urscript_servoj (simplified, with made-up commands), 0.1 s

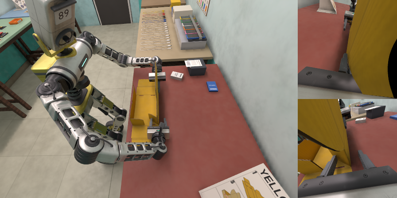R joints 78 47 -115 65 -2 66 -119, 493 -183 34, -2 94 -34, 100 2 1, 65. L joints 34 21 -28 84 -93 75 -65, 491 29 55, 4 -88 -47, -100 -2 -4, 3. Torso joints 381. Base. Camera 504 -599 731, -8 64 -77, 100 4 -7
right: servoj([1.3670, 0.8263, -2.0031, 1.1272, -0.0276, 1.1576, -2.0813])
right: rq_move(105)
left: servoj([0.5981, 0.3616, -0.4900, 1.4636, -1.6207, 1.3161, -1.1399])
left: rq_move(249)
set_torso([0.381])
set_base([0.000, 0.000, 0.0000])

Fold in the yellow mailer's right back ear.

right: servoj([1.3661, 0.8245, -2.0014, 1.1213, -0.0274, 1.1621, -2.0809])
left: servoj([0.5966, 0.3613, -0.4905, 1.4659, -1.6233, 1.3130, -1.1435])
left: rq_move(255)
